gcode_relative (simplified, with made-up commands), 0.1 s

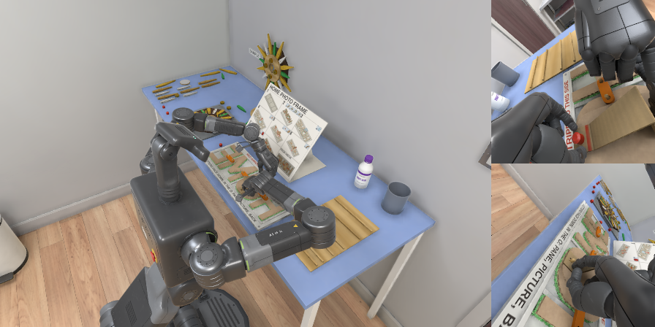R 383 115 44, 25 1 -97, -1 100 1, 0, tips 33 78 94, 29 110 121, 5 40 64, -10 38 59, -22 38 55. L 488 184 48, 0 0 -100, -27 96 0, 15, tips 15 -25 124, 15 -66 126, 7 -44 71, -9 -40 64, -22 -40 57. Base. Camera -142 -688 1068, 39 65 -66, 86 -51 0

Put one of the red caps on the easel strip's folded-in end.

T2 G91 G1 X-0.3 Y0.3 Z5.0 A0.0 B0.0 C0.0 S15.0
T2 M100 (middle) 0.0 -0.1 1.3
T2 M100 (ring) 0.0 -0.3 1.1
